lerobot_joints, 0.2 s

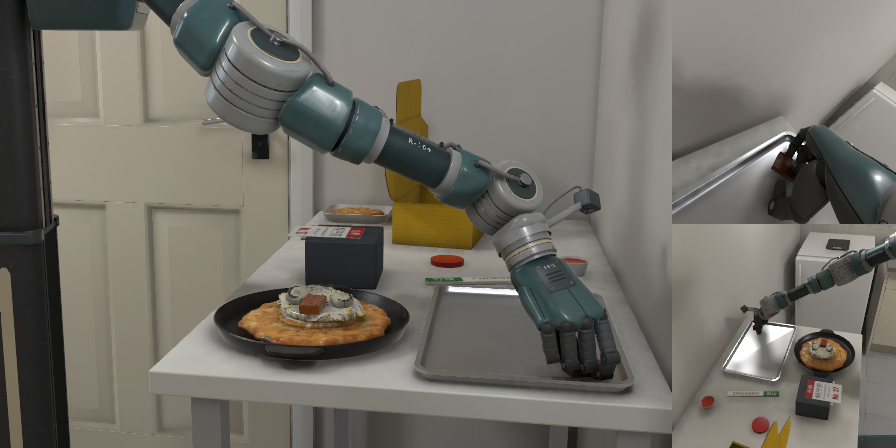R joints 44 34 -59 45 18 -58 109, 639 -412 0, 20 5 -98, 24 -97 0, 20, tips 17 22 106, 17 71 108, 7 43 74, -10 41 66, -21 39 59. Torso joints 854. Base. Camera 288 -1330 369, 7 98 -20, 100 -7 0
{"j1.pos": 44.1, "j2.pos": 33.6, "j3.pos": -59.4, "j4.pos": 44.8, "j5.pos": 18.1, "j6.pos": -57.5, "j7.pos": 108.7, "grip.pos": 21, "thumb_x.pos": 16.9, "thumb_y.pos": 22.4, "thumb_z.pos": 106.3, "index_x.pos": 17.0, "index_y.pos": 71.3, "index_z.pos": 107.8, "middle_x.pos": 6.6, "middle_y.pos": 43.1, "middle_z.pos": 74.4, "ring_x.pos": -9.9, "ring_y.pos": 40.6, "ring_z.pos": 65.6, "little_x.pos": -21.4, "little_y.pos": 39.1, "little_z.pos": 59.3, "t1.pos": 854.4, "forward.pos": 0.0, "left.pos": 0.0, "turn_left.pos": 0.0}

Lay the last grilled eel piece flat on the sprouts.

{"j1.pos": 44.1, "j2.pos": 33.6, "j3.pos": -59.4, "j4.pos": 44.8, "j5.pos": 18.1, "j6.pos": -57.5, "j7.pos": 108.6, "grip.pos": 14, "thumb_x.pos": 16.9, "thumb_y.pos": 27.4, "thumb_z.pos": 106.3, "index_x.pos": 17.0, "index_y.pos": 66.3, "index_z.pos": 107.8, "middle_x.pos": 6.6, "middle_y.pos": 43.1, "middle_z.pos": 74.5, "ring_x.pos": -10.0, "ring_y.pos": 40.5, "ring_z.pos": 65.7, "little_x.pos": -21.1, "little_y.pos": 39.1, "little_z.pos": 59.4, "t1.pos": 854.4, "forward.pos": 0.0, "left.pos": 0.0, "turn_left.pos": 0.0}
